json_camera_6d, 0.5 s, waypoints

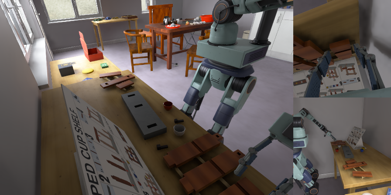R 274 212 400, -58 80 14, 44 45 -78, 66. Base. Camera 459, -5 -84 -54
{"arm": {"position": [0.274, 0.212, 0.400], "rotation": [0.684, 0.391, 0.616, 0.441, 0.452, -0.776], "gripper": 0.066}, "base": [0.000, 0.000, 0.000]}

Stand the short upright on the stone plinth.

{"arm": {"position": [0.269, 0.222, 0.404], "rotation": [0.684, 0.391, 0.616, 0.442, 0.450, -0.776], "gripper": 0.066}, "base": [0.000, 0.000, 0.000]}
